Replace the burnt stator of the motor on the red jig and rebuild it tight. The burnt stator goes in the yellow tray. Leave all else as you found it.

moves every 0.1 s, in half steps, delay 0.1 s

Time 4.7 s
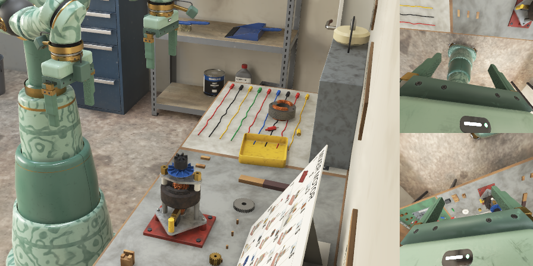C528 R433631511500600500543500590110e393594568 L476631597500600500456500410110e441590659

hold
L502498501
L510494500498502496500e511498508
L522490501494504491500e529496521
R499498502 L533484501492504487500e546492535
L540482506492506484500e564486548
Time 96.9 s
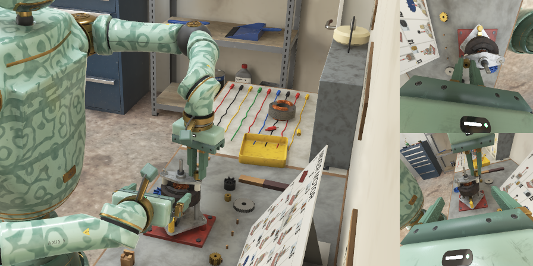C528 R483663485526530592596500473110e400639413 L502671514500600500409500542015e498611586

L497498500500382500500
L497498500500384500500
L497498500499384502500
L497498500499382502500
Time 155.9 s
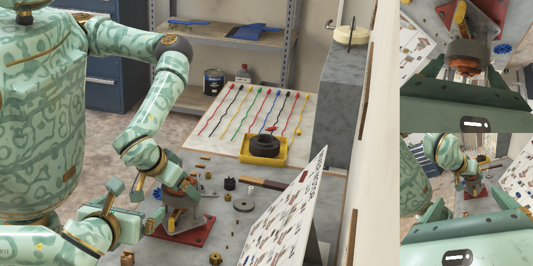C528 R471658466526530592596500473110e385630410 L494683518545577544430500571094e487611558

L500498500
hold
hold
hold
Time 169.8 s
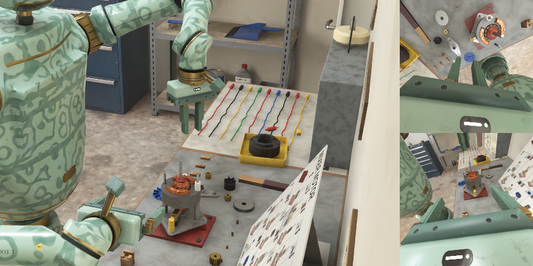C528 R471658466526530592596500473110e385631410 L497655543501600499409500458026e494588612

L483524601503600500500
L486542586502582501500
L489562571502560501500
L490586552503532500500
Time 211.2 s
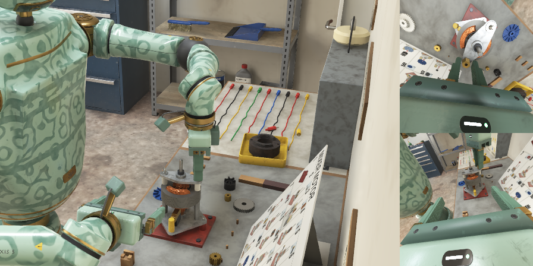C528 R471658466526530592596500473110e385631410 L502671514500600500485500599025e498621587

L500498500499382502500
L500498500499382502500
L497498500500382503500
L497500500500382503500
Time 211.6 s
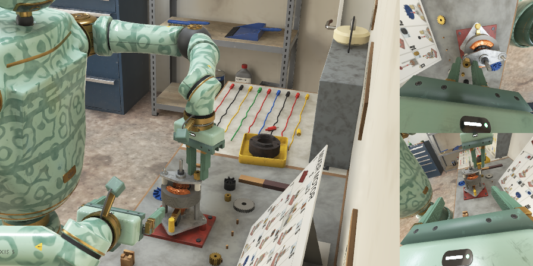C528 R471658466526530592596500473110e385631410 L502671514500600499409500542025e498611587

L500500500500382500500
L500498500500382500500
L499498502500384500500
L499498502499384502500
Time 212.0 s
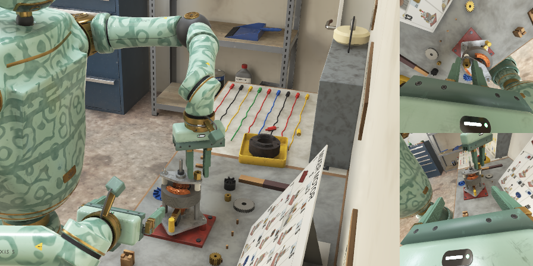C528 R471658466526530592596500473110e385631410 L502671514500600500405500468025e498605586

L497498500499382502500
L498498499500382503500
L498498499500382503500
L499498502500382500500
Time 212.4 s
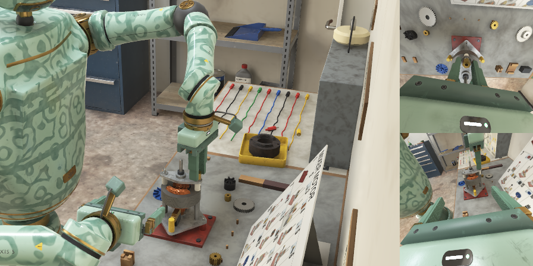C528 R471658466526530592596500473110e385631410 L502671514500600500474500403025e495595583

L499498502500390500500
L499498502500430500500
L500500500500474500500
hold
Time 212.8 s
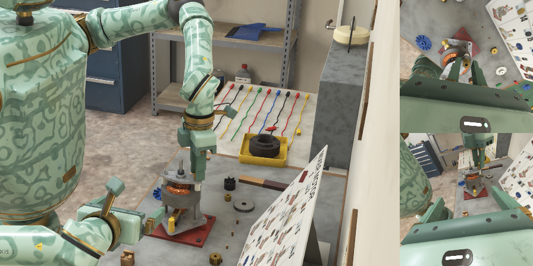C528 R471658466526530592596500473110e385631410 L502671514500600500537500407025e493590581

hold
L499498502500502500485
hold
hold
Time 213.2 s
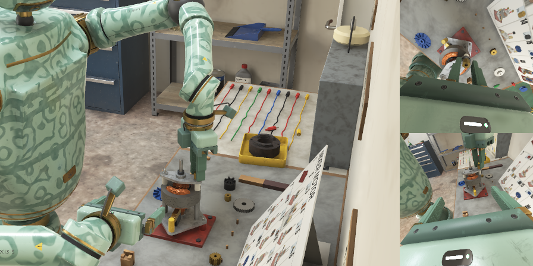C528 R471658466526530592596500473110e385631410 L502671514500600500537500407015e493590581

hold
L499498502500508500495
L499498502500548500504
L499498502500592500500
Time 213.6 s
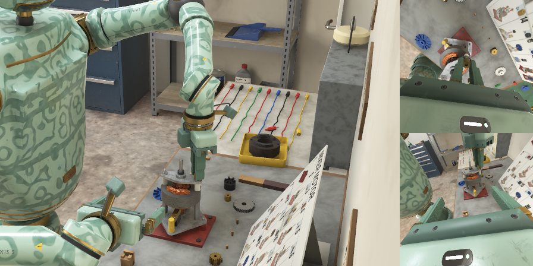C528 R471658466526530592596500473110e385631410 L502671514500600500530500405015e493590581

L499498502498612499500
L499498502498616499500
L500498500500618500500
L500498500500618500500
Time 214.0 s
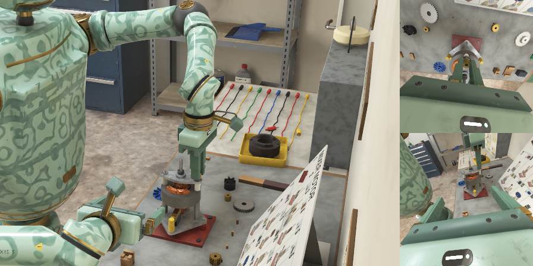C528 R471658466526530592596500473110e385631410 L502671514500600500451500413015e496598584

L499498502498618499500
L499498502498618499500
L499498502498616499500
L499498502500616500500
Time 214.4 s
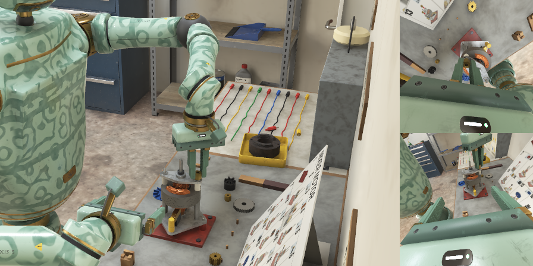C528 R471658466526530592596500473110e385631410 L502671514500600499400500492015e498608587

L499498502500618500500
L499498502498618499500
L499498502498618499500
L499498502500618497500
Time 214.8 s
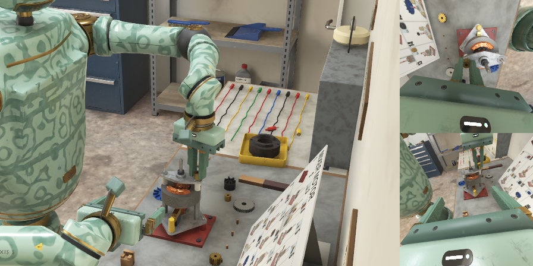C528 R471658466526530592596500473110e385631410 L502671514499600499423500563015e499614587

L500498500500618497500
L502498501498618499500
L500498503498620499500
L500498503498618499500
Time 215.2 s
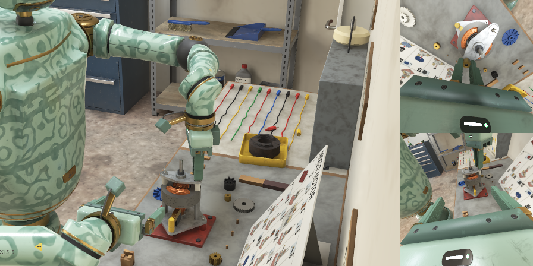C528 R471658466526530592596500473110e385631410 L502671514499600500499500600015e498622586

L499498502500618497500
L499498502500618497500
L502498501498618499500
L500498503500618500500
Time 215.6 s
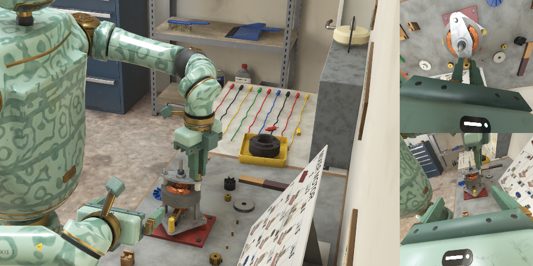C528 R471658466526530592596500473110e385631410 L502671514499600500582500557015e497630585

L499498502498618499500e488538489
L499498502498610499500
L500498503500570500500
L500498503500526500510
